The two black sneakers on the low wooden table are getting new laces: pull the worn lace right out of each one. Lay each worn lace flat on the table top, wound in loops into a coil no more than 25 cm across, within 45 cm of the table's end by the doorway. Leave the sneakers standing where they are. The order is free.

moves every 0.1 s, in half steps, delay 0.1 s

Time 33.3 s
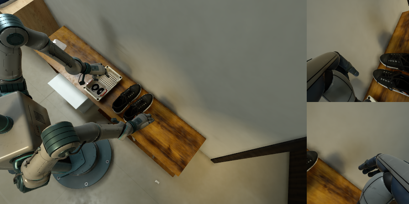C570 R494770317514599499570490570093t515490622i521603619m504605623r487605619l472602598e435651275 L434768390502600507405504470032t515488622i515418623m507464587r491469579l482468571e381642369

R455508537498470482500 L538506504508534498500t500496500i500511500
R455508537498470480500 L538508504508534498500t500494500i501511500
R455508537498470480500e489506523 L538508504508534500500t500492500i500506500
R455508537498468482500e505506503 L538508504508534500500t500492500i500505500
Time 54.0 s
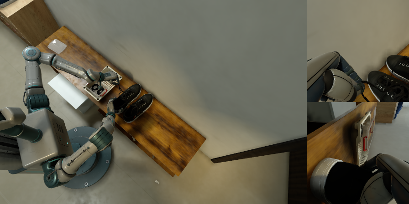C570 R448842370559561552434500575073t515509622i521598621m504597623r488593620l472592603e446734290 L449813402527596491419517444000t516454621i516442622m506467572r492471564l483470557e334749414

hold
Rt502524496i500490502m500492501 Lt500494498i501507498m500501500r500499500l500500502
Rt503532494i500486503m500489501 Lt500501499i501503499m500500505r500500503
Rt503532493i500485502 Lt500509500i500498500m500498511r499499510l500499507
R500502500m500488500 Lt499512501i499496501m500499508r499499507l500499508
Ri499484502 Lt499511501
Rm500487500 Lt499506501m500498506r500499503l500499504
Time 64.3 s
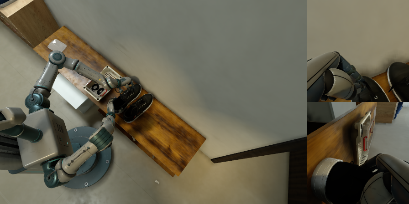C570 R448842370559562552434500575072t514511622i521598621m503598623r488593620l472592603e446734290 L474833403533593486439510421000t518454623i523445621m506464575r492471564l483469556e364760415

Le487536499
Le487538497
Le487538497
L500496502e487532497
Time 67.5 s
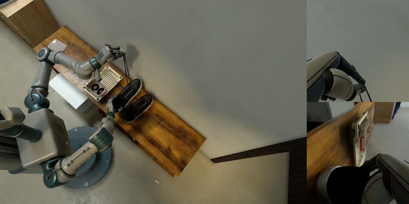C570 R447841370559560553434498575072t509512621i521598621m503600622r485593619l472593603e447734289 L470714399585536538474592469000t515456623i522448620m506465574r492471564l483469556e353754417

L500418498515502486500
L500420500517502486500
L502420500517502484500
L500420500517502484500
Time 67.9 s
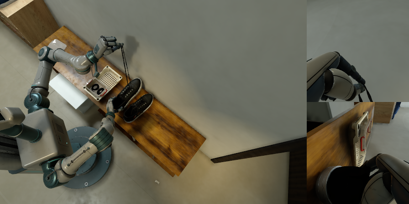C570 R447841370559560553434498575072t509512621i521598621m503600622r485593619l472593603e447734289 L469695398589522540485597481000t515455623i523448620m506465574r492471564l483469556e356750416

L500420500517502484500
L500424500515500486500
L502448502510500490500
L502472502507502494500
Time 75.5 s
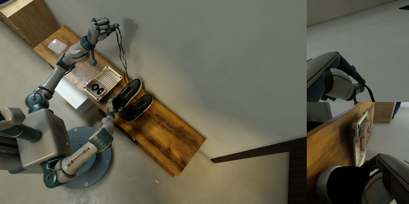C570 R447841370559560553434498575072t509512621i521598621m503600622r485593619l472593603e447734289 L468665397592498540502600501000t514454623i523448620m506465573r492471564l483469556e378758411

hold
hold
hold
hold
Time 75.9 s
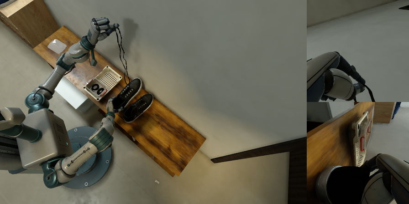C570 R447841370559560553434498575072t509512621i521598621m503600622r485593619l472593603e447734289 L468665397592498540502600501000t514454623i523448620m506465573r492471564l483469556e378758411

hold
hold
hold
hold
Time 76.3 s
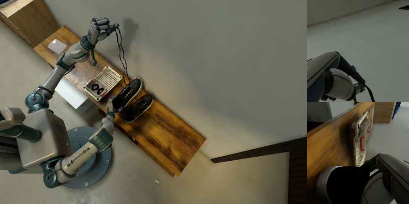C570 R447841370559560553434498575072t509512621i521598621m503600622r485593619l472593603e447734289 L468665397592498540502600501000t514454623i523448620m506465573r492471564l483469556e378758411

hold
hold
hold
hold
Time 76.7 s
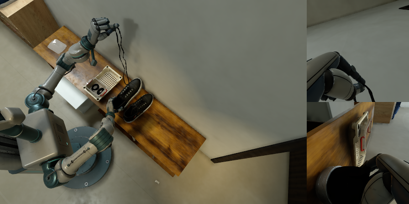C570 R447841370559560553434498575072t509512621i521598621m503600622r485593619l472593603e447734289 L468665397592498540502600501000t514454623i523448620m506465573r492471564l483469556e378758411

hold
hold
hold
hold
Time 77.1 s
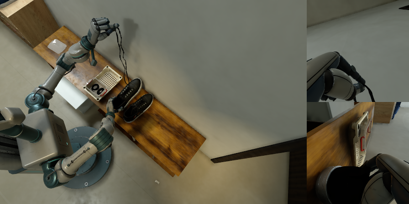C570 R447841370559560553434498575072t509512621i521598621m503600622r485593619l472593603e447734289 L468665397592498540502600501000t514454623i523448620m506465573r492471564l483469556e378758411

hold
hold
hold
hold
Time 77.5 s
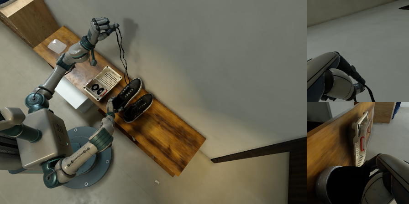C570 R447841370559560553434498575072t509512621i521598621m503600622r485593619l472593603e447734289 L468665397592498540502600501000t514454623i523448620m506465573r492471564l483469556e378758411

hold
hold
hold
hold
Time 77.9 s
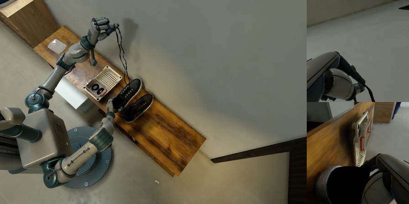C570 R447841370559560553434498575072t509512621i521598621m503600622r485593619l472593603e447734289 L468665397592498540502600501000t514454623i523448620m506465573r492471564l483469556e378758411

hold
hold
hold
hold
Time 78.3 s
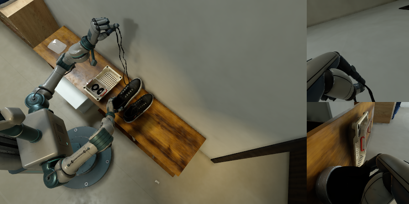C570 R447841370559560553434498575072t509512621i521598621m503600622r485593619l472593603e447734289 L468665397592498540502600501000t514454623i523448620m506465573r492471564l483469556e378758411

hold
R504516499492500502500
R505516497491500504500
R505516497489500507500
R505518495486500509500
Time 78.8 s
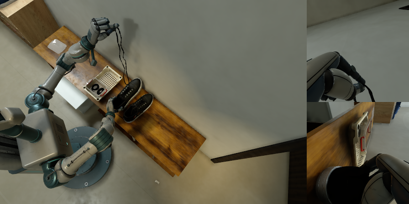C570 R447841370559561553434498575072t509512621i521598621m503600622r485593619l472593603e447734289 L468665397592498540502600501000t514454623i523448620m506465573r492471564l483469556e378758411

R505518495484500510500
R505520495482498512500
R505522493482498512500 L505504503
R505524493482500512500
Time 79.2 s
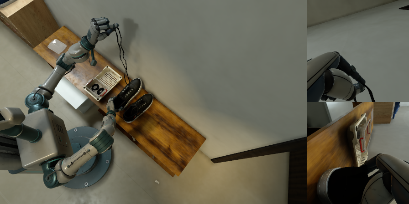C570 R447841370553569549433498574071t508513621i521598621m503600622r484593619l472593603e448733286 L468665397592498540502600501000t514454623i523448620m506465573r492471564l483469556e378758411

R505526493480500513500
R504528491478500513500
R506530490480498511500
R506530490480498511500
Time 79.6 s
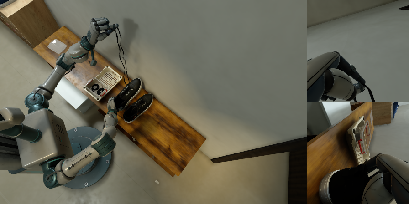C570 R446841370547576545433498574071t507514621i522598621m503601622r482595618l471593603e450733283 L468665397592498540502600501000t514454623i523448620m506465573r492471564l483469556e378758411

R506532490481500508500
R506532490483500506500
hold
hold
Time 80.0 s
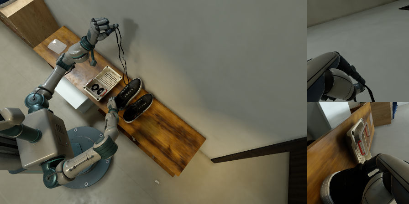C570 R446840370543580542432497574070t507514621i522598621m503601622r481595618l471592603e453735280 L468665397592498540502600501000t514454623i523448620m506465573r492471564l483469556e378758411

R506534490486502503500
hold
hold
R506534490486500501500
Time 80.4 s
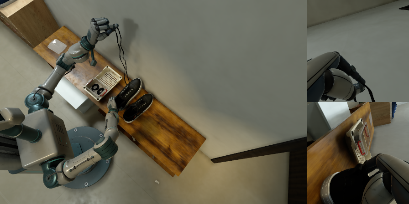C570 R446841369542580542433497574070t507514621i522598621m503601622r481596618l471592603e453735279 L468665397592498540502600501000t514454623i523448620m506465573r492471564l483469556e378758411

hold
hold
hold
hold
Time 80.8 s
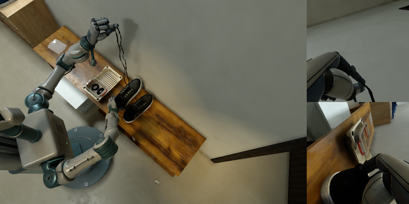C570 R446841369542580542433497574070t507514621i522598621m503601623r481596618l471592603e453735279 L468665397592498540502600501000t514454623i523448620m506465573r492471564l483469556e378758411

hold
hold
hold
hold
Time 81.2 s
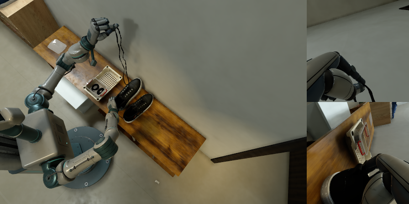C570 R446841369542580542433497574070t507514621i522598621m503601623r481596618l471592603e453735279 L468665397592498540502600501000t514454623i523448620m506465573r492471564l483469556e378758411

R506532490
R506528490
R506524492
R506516490
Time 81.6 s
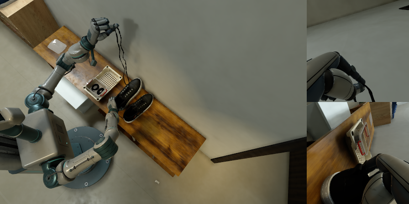C570 R446840369542581542433497574070t507514621i522598621m503601623r481596618l471592603e453735279 L468665397592498540502600501000t514454623i523448620m506465573r492471564l483469556e378758411

R504508491
R500504490
R496502491r506495501
R494504493
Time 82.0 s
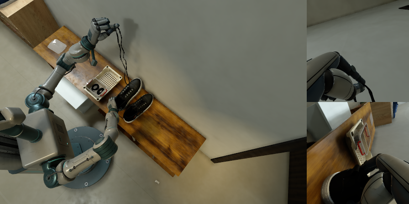C570 R446840369542582540433498574068t512515621i522597621m504601623r482595618l471592603e452733279 L468665397592498540502600501000t514454623i523448620m506465573r492471564l483469556e379758410

R497504495t503527493i499481502m500484500r502493501l501498501
R497506495
hold
Rt503528493i500483502m501486500
